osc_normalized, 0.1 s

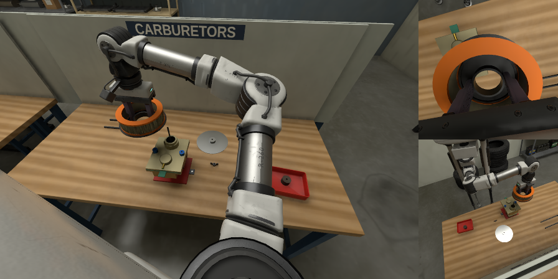R 548 432 266, -1 1 -100, -32 95 1, 55. Base. Head 26 47. Camera 242 35 636, 61 30 -73, 44 -90 0

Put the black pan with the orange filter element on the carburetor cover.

[0.059, -0.103, 0.035, 0.000, 0.000, 0.000, 0.18, 0.000, 0.000, 0.000, 0.000, 0.000]
